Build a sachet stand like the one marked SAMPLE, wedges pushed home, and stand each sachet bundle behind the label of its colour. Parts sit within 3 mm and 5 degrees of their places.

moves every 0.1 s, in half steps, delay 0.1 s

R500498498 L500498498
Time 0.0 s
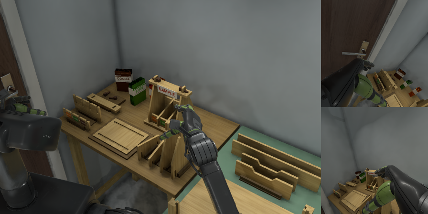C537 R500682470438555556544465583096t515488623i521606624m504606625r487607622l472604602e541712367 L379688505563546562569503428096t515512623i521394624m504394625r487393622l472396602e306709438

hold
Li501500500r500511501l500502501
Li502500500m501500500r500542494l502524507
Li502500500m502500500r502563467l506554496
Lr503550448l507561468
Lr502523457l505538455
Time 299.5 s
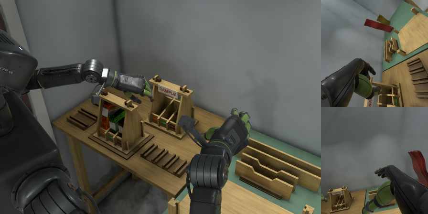C537 R530647423482555582584465542096t515488623i521606624m504606625r487607622l472604602e504677315 L477692514540587530409532528023t515479625i515427625m506456574r490460566l478462560e362667515

Le496462511
hold
hold
hold
L491484506505506503500
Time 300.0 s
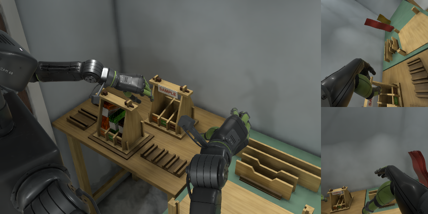C537 R530647423482555582584465542096t515488623i521606624m504606625r487607622l472604602e504677315 L477692515539587530409532527023t515479625i515427625m506456574r490460566l478462560e361660517

L484472520508510508500
L465468547509514514500
L448474569506516517500
L439486583504516518500
L437498586502516516500
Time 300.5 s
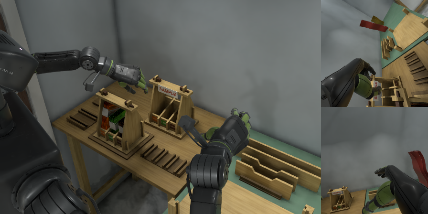C537 R530647423482555582584465542096t515488623i521606624m504606625r487607622l472604602e504677315 L470687524534588532410521537023t515479625i515427625m506456574r490460566l478462560e358653517

L439508583498516517500
L440520581496516517500
L445534578494516518500
L449546573492516518500
L457562563490516521500
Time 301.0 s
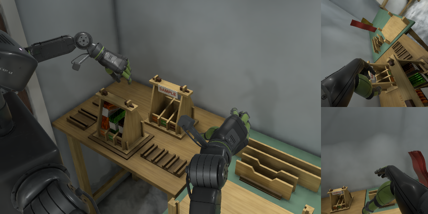C537 R530647423482555582584465542096t515488623i521606624m504606625r487607622l472604602e504677315 L454692547524594526414508550023t515479625i515427625m506456574r490460566l478462560e356652517

L466574551488516521500
L478570531488514519500e561516507
L489556515491510514500
L497530505
L498512498
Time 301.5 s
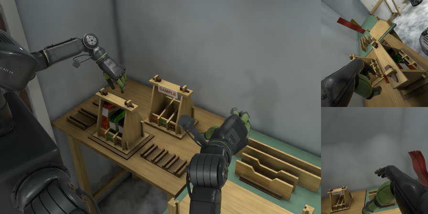C537 R530647424482555582584465542096t515488623i521606624m504606625r487607622l472604602e504677315 L446710559511599513421501561023t515479625i515427625m506456574r490460566l478462560e370657519

L497500497500500502500
hold
hold
hold
hold
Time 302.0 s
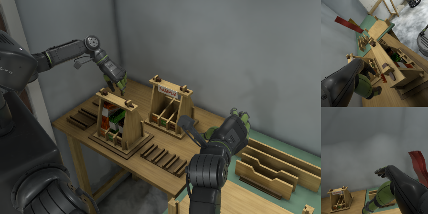C537 R529647423482555582584465542096t515488623i521606624m504606625r487607622l472604602e504677315 L446712559509599512421500561023t515479625i515427625m506456574r490460566l478462560e371658519

hold
L500496498
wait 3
L501510496t500502500i500499500
L505522493
L504528491i500499500
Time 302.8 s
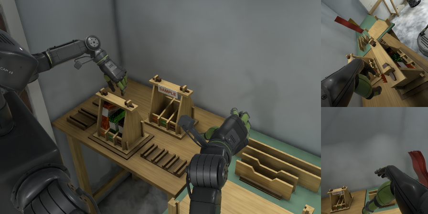C537 R530647423482555582584465542096t515488623i521606624m504606625r487607622l472604602e504677315 L446713558509599512421500561023t515480625i515427625m506456574r490460566l478462560e371658519

L502526491
L500522492
L496518493
L494514493
L494512493
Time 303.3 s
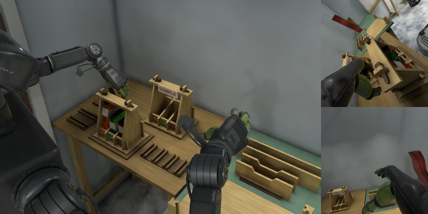C537 R530647423482555582584465542096t515488623i521606624m504606625r487607622l472604602e504677315 L447720557509599512421500561025t515481625i515426625m506456574r490460566l478462560e371661518

L496506493
L497500497
hold
L500498498
hold
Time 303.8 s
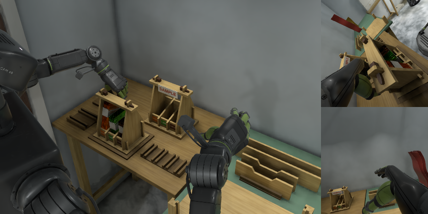C537 R530647423482555582584465542096t515488623i521606624m504606625r487607622l472604602e504677315 L446722556510599512421500561025t515481625i515426625m506456574r490460566l478462560e370662518

hold
Lt501494500i500505500
hold
Lt500494500i500505500
Lt500495500i500505500
Lt500501500i500505500
Lt500497499i500504499
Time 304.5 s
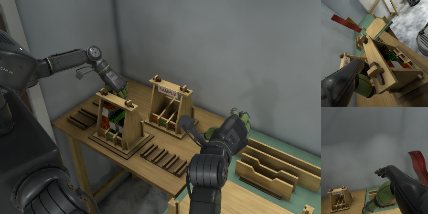C537 R530647423482555582584465542096t515488623i521606624m504606625r487607622l472604602e504677315 L446722556509599512421500561017t515475625i515430626m506456574r490460566l478462560e370662518

Lt501491498i501508498m500500497r500499498l501499498
Lt501485496i501511497r500500497
Lm500500497r500500497l501499497
Lt501486497i502512497m500500497r500500497
Li502513497m500500497r500500497l500500498
Lm500500497r500500497l500500498
